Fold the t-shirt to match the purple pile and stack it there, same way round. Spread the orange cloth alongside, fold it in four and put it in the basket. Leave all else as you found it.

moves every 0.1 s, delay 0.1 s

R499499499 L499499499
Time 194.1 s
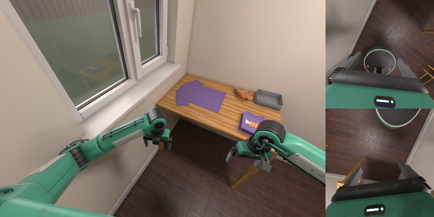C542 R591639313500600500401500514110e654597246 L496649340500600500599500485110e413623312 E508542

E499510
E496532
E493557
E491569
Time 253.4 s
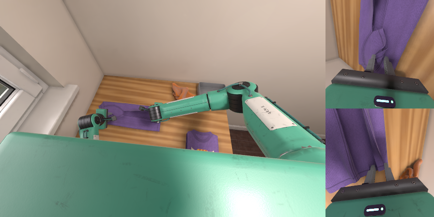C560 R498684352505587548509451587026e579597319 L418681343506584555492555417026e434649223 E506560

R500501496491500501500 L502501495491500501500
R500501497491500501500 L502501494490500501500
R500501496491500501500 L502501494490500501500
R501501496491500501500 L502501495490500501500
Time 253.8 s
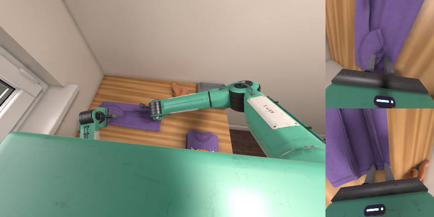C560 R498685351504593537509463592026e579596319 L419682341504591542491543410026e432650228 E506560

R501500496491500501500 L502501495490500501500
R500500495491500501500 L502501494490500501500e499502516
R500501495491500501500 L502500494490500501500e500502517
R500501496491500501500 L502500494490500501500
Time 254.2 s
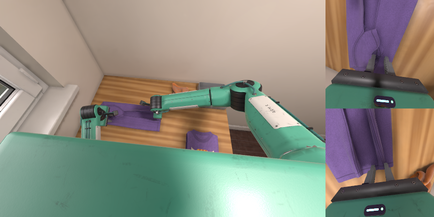C560 R497685349502597524509476597026e580596320 L420682339503596528491529405026e432651234 E506560

R500500496491500501500 L501500494490500501500
R500500494493500501500 L502500492492500501500
R500499493495500500500 L502500491494500501500
R501499493496500500500 L502500490495500500500
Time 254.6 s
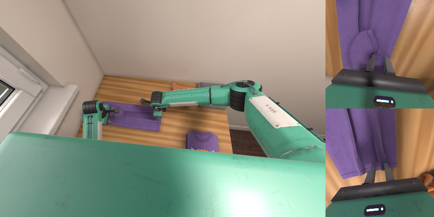C560 R497686347501599512510488599026e580596319 L420683336501599516490516402026e430651237 E506560

R500498493497500501500 L501499489496500500500
R500499493497500501500 L501499490496500501500
R500499493496500500500 L502500490495500501500
R500499493496500500500 L502500490495500500500
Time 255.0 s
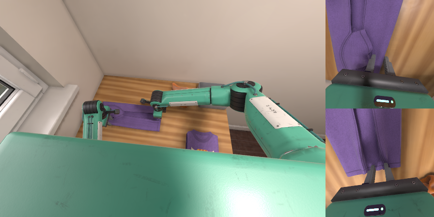C560 R497685344501600507510493599026e580596319 L420683332500600509490509401026e430651237 E506560

R500499493496500501500 L502500490495500500500
R500499493497500501500 L502500490496500501500
R501498493497500500500 L502498490496500501500
R504492494498499500500 L503492491499498500500e506501499
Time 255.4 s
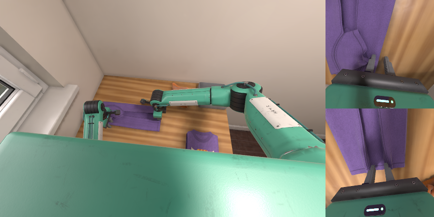C560 R497685342500600501510499600026e580597319 L421684328500600502490502400026e429651236 E506560

R507485495499498500500 L504485493502496499503e509501497
R508482495500498500500 L505481494503495499500e508500496
R508482494500498500503 L505481495504495500500e507500497
R508482494500498500500 L504482495504496500500e508500497
